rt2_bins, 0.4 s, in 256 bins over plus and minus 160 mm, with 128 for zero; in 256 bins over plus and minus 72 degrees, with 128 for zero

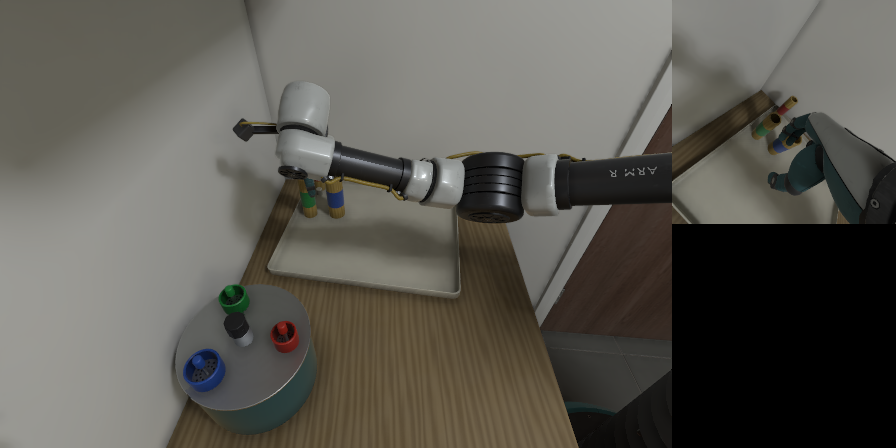R 399 -729 924, 0 0 -100, -40 -92 0, 51, tips 15 14 125, 24 80 125, 6 80 125, -10 40 66, -21 39 60. Base. Camera 585 -165 1325, -28 -69 -67, -89 45 -9

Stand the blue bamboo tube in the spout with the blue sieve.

0 97 103 123 128 128 117 119 128 128 128 128 128 128 128 128 128 128 128 128 128 128 128 128 128 128
